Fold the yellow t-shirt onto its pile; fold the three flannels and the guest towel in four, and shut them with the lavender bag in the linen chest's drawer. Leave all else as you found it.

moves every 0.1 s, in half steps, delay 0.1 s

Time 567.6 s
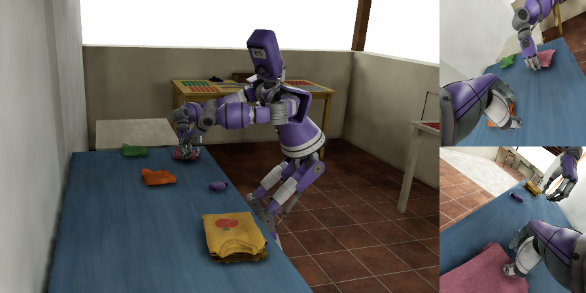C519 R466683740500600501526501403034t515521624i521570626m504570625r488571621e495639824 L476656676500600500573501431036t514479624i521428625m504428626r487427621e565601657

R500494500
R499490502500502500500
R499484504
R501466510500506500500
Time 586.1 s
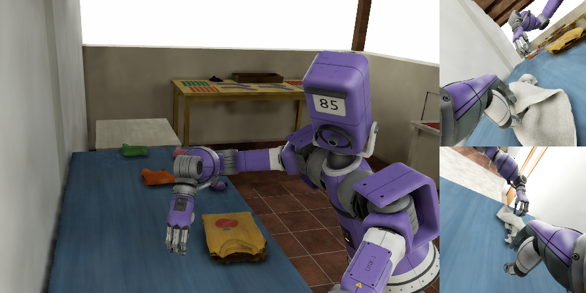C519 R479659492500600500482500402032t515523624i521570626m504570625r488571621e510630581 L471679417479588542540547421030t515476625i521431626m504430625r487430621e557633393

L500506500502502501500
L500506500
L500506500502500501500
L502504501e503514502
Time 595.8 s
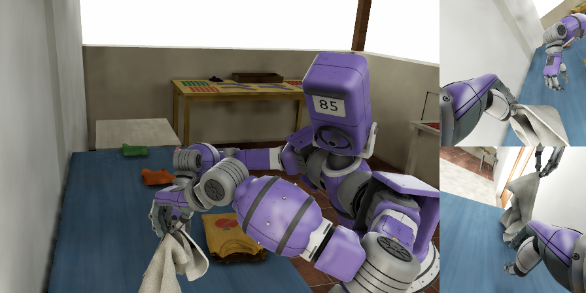C519 R480652495510599491471494405032t515523624i521570626m504570625r488571621e513628586 L476611439479597516577526442000t515456623i520443626m504447624r487451622e566594384

R501468517486516486500 L510446507504478508500e512472501
R500468514484516484500 L508448506503478507500
R501466513486518486500 L507446507503476507500
R504468512486518486500 L507448507503476507500
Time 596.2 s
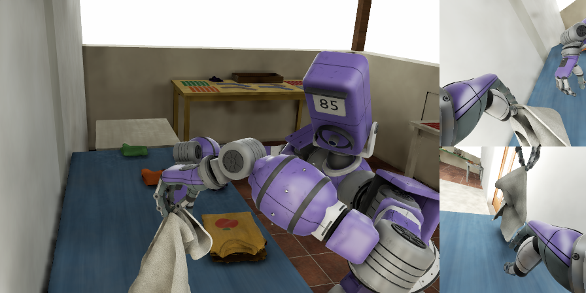C519 R480645498518596478458488410032t515523624i521570626m504570625r488571621e516627591 L477599440472595514584532457000t515456623i520443626m504447624r487451622e568588384

R504466512486516486500 L508450506503478507500
R503468509486516486500 L509452504503480507500
R503468507484516487500 L508452503501478506500
R506470506484516487500 L508454503501478506500
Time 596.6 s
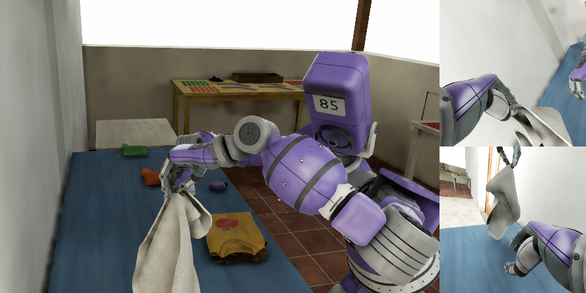C519 R481638499524591466446483418032t515523624i521570626m504570625r488571621e519626595 L479589441465593511589537472000t515456623i520443626m504447624r487451622e569583385

R506468506484516487500 L507456504501478506500e505468511
R505468503484516487500 L508456503501480506500
R505468503484516487500 L509458504501480506500
R507470504483516489500 L508458503500480507500e487486513
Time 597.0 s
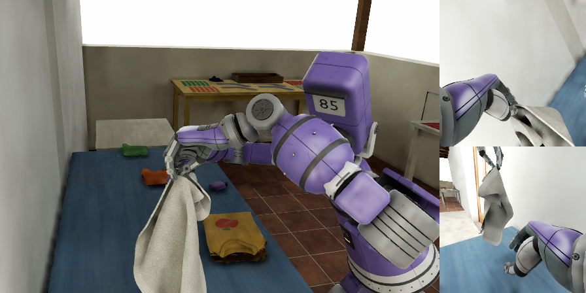C519 R483631500528584453435480427032t515523624i521570626m504570625r488571621e522625599 L480579442460591506590541486000t515456623i520443626m504447624r487451622e570577388

R507470504483514489500 L507458504500480507500e484488513
R507470504483514489500 L507460504499480504500e482484517
R507470504483516489500 L508460503499478504500e481484518
R507468504484516492500 L508462503499480504500e478488519
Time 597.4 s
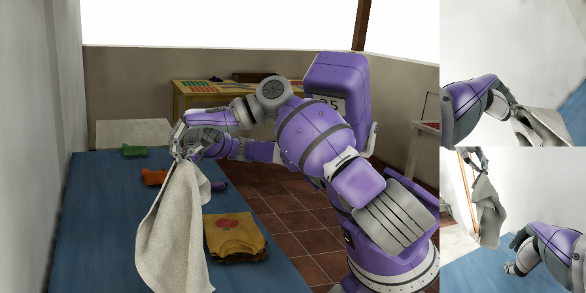C519 R484624500528575440426477437032t515523624i521570626m504570625r488571621e526623603 L482570442456590500590544500000t515456623i520443626m504447624r487451622e566574391

R507470504484514492500 L508462503499480504500e478486522
R507470504482514491500 L505462503498480506500e483482522
R507470504482514491500 L505464503498482506500e483482522
R507472504483514493500 L507468504499484504500e483484522
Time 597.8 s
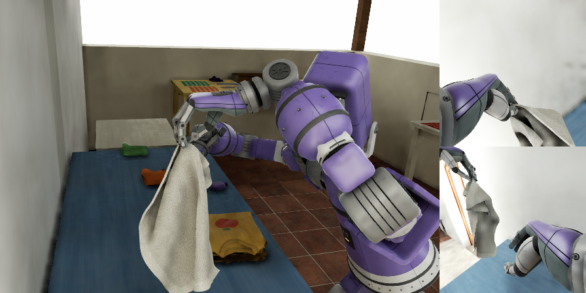C519 R485618501526566430419476447032t515523624i521570626m504570625r488571621e529622606 L483563443453588494587547511000t515456623i520443626m504447624r487451622e563572394

R507476504484512494500 L505472503501484503500e484486521
R505482503489510495500 L503478502499488502500
R503486502492508497500 L503484502499492502500
R503494499497504498500 L503494499499494502500
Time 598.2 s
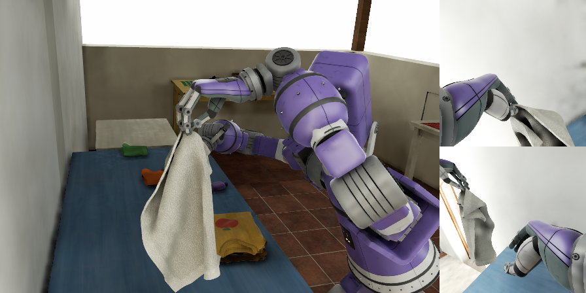C519 R486612501522557421413474458032t515523624i521570626m504570625r488571621e533619610 L484557443452587489584550520000t515456623i520443626m504447624r487451622e560569398

R501498498498500499500
hold
hold
hold
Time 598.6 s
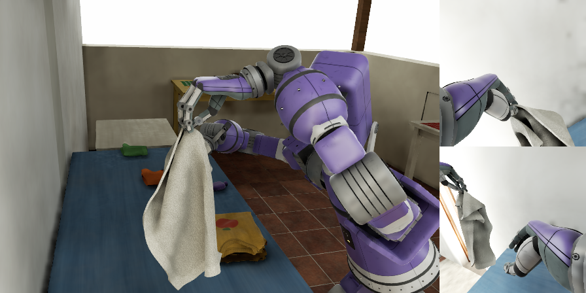C519 R486611501521555419412474459032t515523624i521570626m504570625r488571621e534619610 L484556443451586487584550522000t515456623i520443626m504447624r487451622e560568399

hold
R502500501
hold
hold
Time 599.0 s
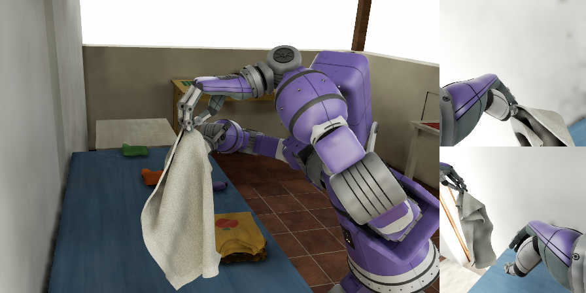C519 R487611501521555419412474459032t515523624i521570626m504570625r488571621e534619610 L484557443451586487584550522000t515456623i520443626m504447624r487451622e560568399

hold
hold
hold
hold
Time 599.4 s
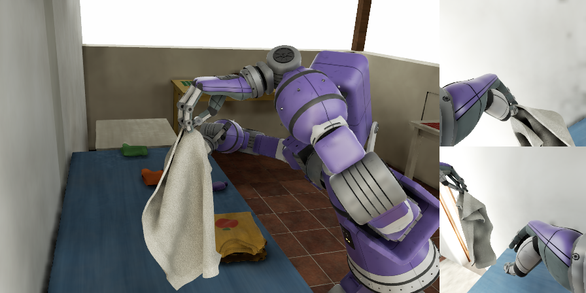C519 R487611501521555419412474459032t515523624i521570626m504570625r488571621e534619610 L484557443451586487584550522000t515456623i520443626m504447624r487451622e560568399

hold
hold
hold
hold
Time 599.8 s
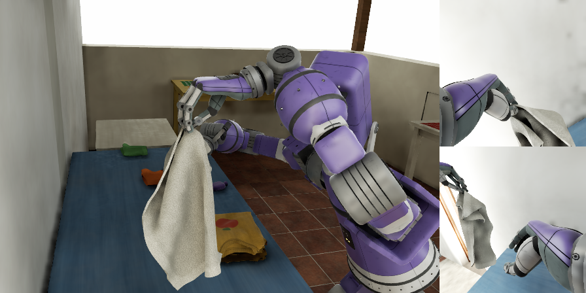C519 R487611501521555419412474459032t515523624i521570626m504570625r488571621e534619610 L484557443451586487584550522000t515456623i520443626m504447624r487451622e560568399

hold
hold
hold
B500499500
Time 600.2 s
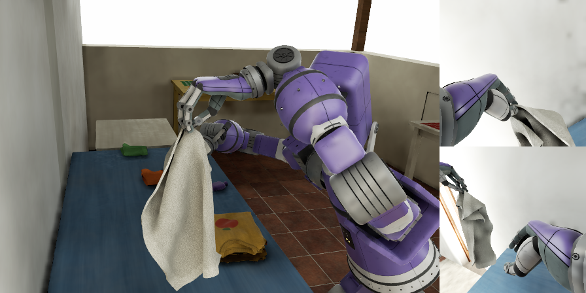C519 R487611501521555419412474459032t515523624i521570626m504570625r488571621e534619610 L484557443451586487584550522000t515456623i520443626m504447624r487451622e560568399

B500497500
B499494500
B499491500
R501500503 B499489500
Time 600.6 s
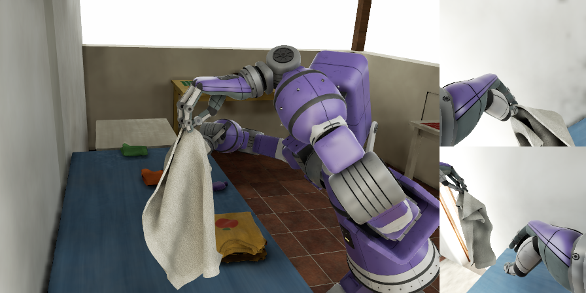C519 R486612503521555419412474459032t515523624i521570626m504570625r488571621e534619612 L484557444451586487584550522000t515456623i520443626m504447624r487451622e560568401

B499487500
B499486500
B499483500
B498481500
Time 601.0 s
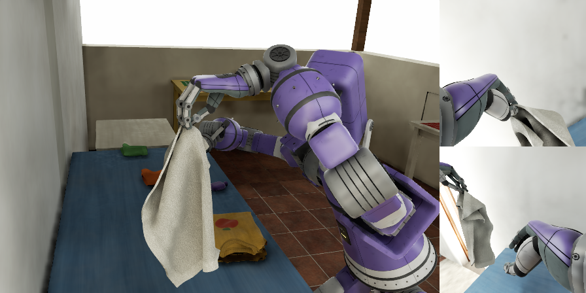C519 R486611508521555419412474459032t515523624i521570626m504570625r488571621e533619617 L483557449451586487584550522000t515456623i520443626m504447624r487451622e559568405

B498479500
B498477500
B498476500
B498474500
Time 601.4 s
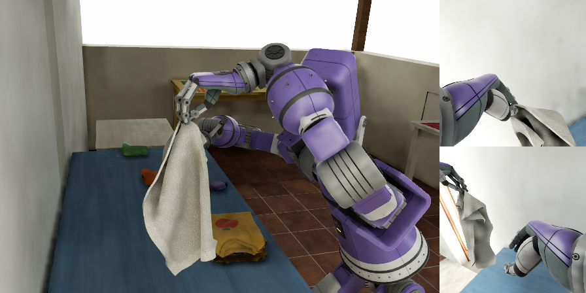C519 R484611518521555419412474459032t515523624i521570626m504570625r488571621e531619628 L481557459451586487584550522000t515456623i520443626m504447624r487451622e557568417

B497471499
B497470499
B497468500
B498467500
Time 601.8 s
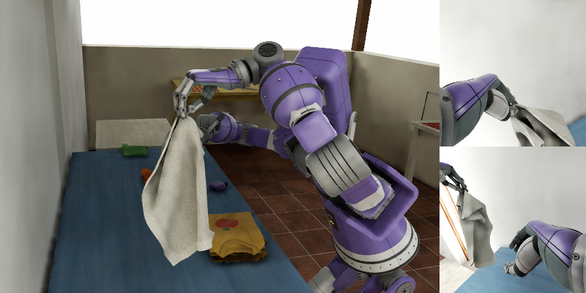C519 R482611530521555419412474460032t515523624i521570626m504570625r488571621e529619641 L479557472451586487584550522000t515456623i520443626m504447624r487451622e555568429

B497466500
B497464500
B497463500
L501498503 B497463500
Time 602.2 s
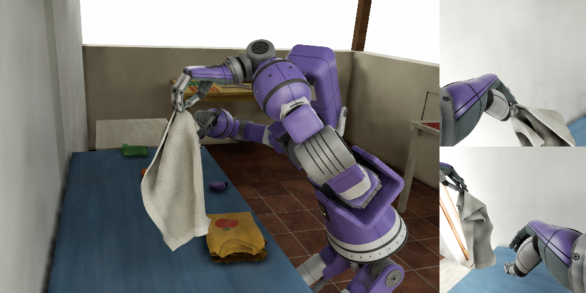C519 R479611545521555419412474459032t515523624i521570626m504570625r488571621e526619655 L477557486451586487584550522000t515456623i520443626m504447624r487451622e552568444

B496461500
B496460500
B497459500
B497459500
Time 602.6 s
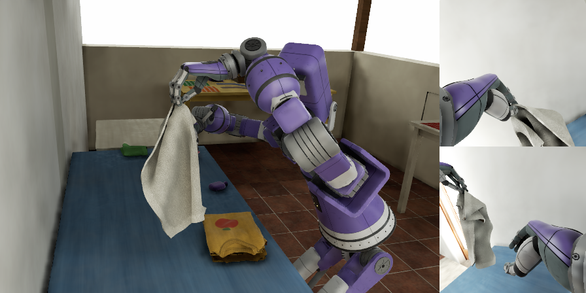C519 R476611561521555419412474460032t515523624i521570626m504570625r488571621e524619672 L474556503451586487584550522000t515456623i520443626m504447624r487451622e549568461

B497458499
B496459499
B496459500
B496459500
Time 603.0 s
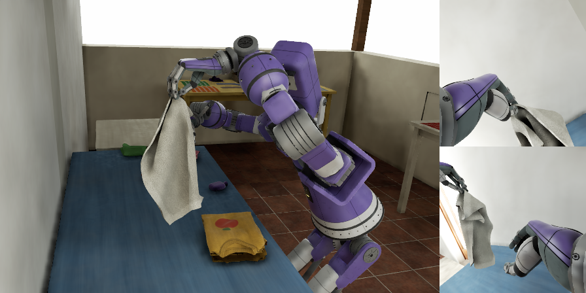C519 R473612579521555419412474460032t515523624i521570626m504570625r488571621e521619689 L470556520451586487584550522000t515456623i520443626m504447624r487451622e546568478

B497459500
B497459500
B497459500
B496459500
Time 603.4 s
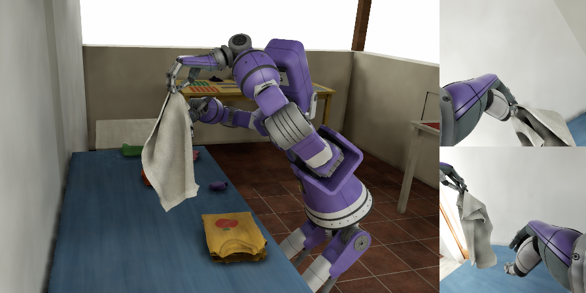C519 R470612596521555419412474460032t515523624i521570626m504570625r488571621e518619707 L467556537451586487584550522000t515456623i520443626m504447624r487451622e543568496

B496460500
B496461500
B497463499
B497463499
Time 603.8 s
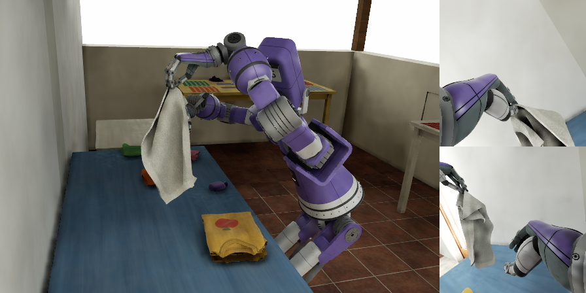C519 R467611613521555419412474460032t515523624i521570626m504570625r488571621e515619723 L465556555451586487584550522000t515456623i520443626m504447624r487451622e540568512

B497464500
B497465500
B497466500
B497467500
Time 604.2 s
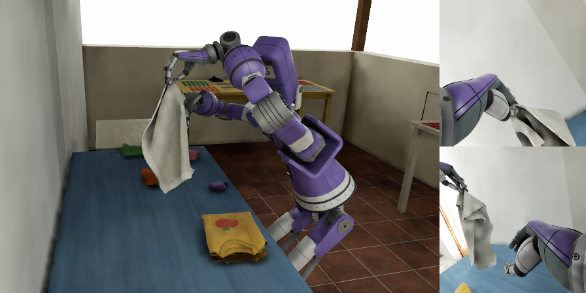C519 R465611628521555419412474460032t515523624i521570626m504570625r488571621e512619738 L462556569451586487584550522000t515456623i520443626m504447624r487451622e537568527

B498470500
B498471500
B498473500
B497474500
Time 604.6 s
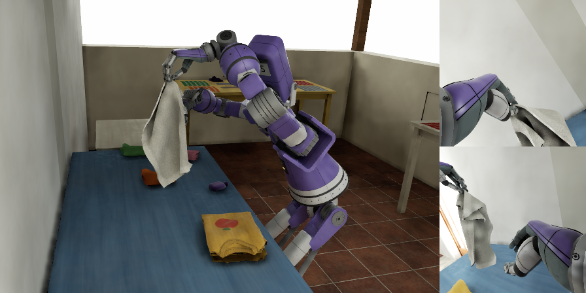C519 R463611639521555419412474460032t515523624i521570626m504570625r488571621e511619748 L460556581451586487584550522000t515456623i520443626m504447624r487451622e535568537

B498477500
R501500498 B498478500
B498480500
B498482500
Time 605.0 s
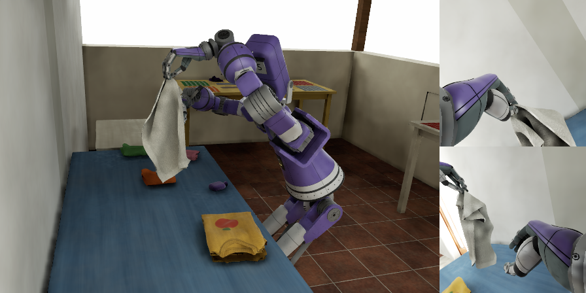C519 R461611649521555419412474460032t515523624i521570626m504570625r488571621e509619758 L458556591451586487584550522000t515456623i520443626m504447624r487451622e534568547

B499484500
B499487499
B499489500
B499491500
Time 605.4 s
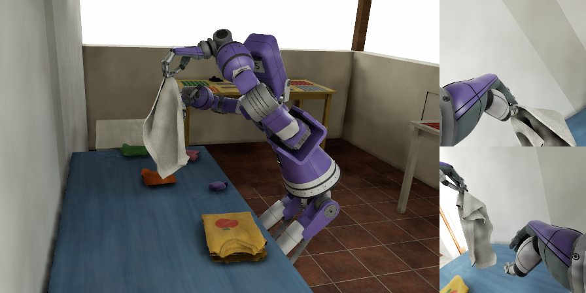C519 R460612657521555419412474460032t515523624i521570626m504570625r488571621e508619766 L457556599451586487584550522000t515456623i520443626m504447624r487451622e532568555

B500493500
B500496500
hold
hold
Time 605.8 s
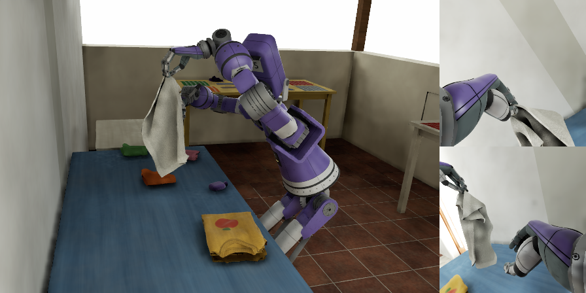C519 R459612659521555419412474460032t515523624i521570626m504570625r488571621e507619768 L456556601451586487584550522000t515456623i520443626m504447624r487451622e532568557

hold
hold
hold
hold
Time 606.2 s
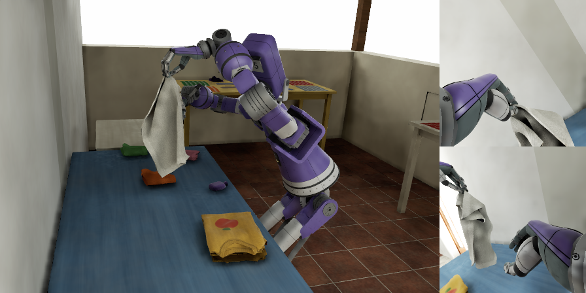C519 R459612659521555419412474460032t515523624i521570626m504570625r488571621e507619768 L457556601451586487584550522000t515456623i520443626m504447624r487451622e532568557

hold
hold
hold
hold
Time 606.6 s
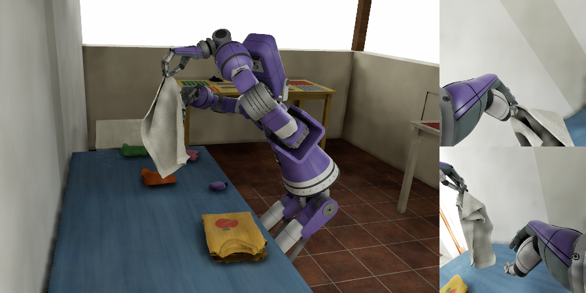C519 R459612659521555419412474460032t515523624i521570626m504570625r488571621e507619768 L456556601451586487584550522000t515456623i520443626m504447624r487451622e532568557

hold
hold
hold
hold
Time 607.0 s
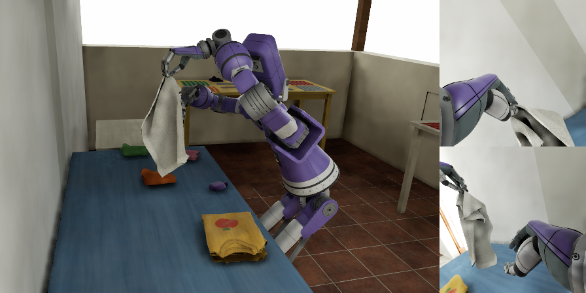C519 R459612659521555419412474460032t515523624i521570626m504570625r488571621e507619768 L456556601451586487584550522000t515456623i520443626m504447624r487451622e532568557

hold
hold
hold
hold
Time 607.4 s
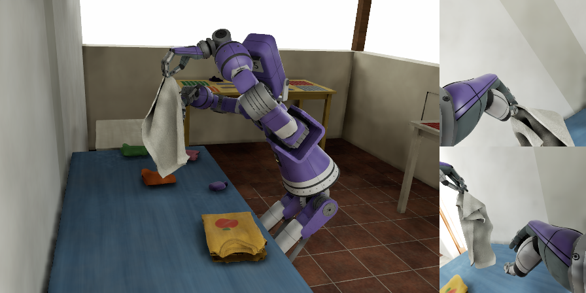C519 R459612659521555419412474460032t515523624i521570626m504570625r488571621e507619768 L456556601451586487584550522000t515456623i520443626m504447624r487451622e532568557

hold
hold
hold
hold
